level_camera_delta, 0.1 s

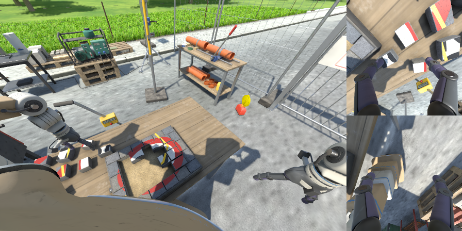R 380 478 92, 0 100 0, 88 0 -47, 126, tips 0 -74 146, 0 74 147. L -476 562 290, 1 100 0, -100 1 5, 95, tips 0 56 146, 0 -56 147. Base. Camera 1484, 0 73 68, 100 0 0

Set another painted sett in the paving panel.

R500500500t500500500i500500500 L439501504500485501501t500501500i500500500
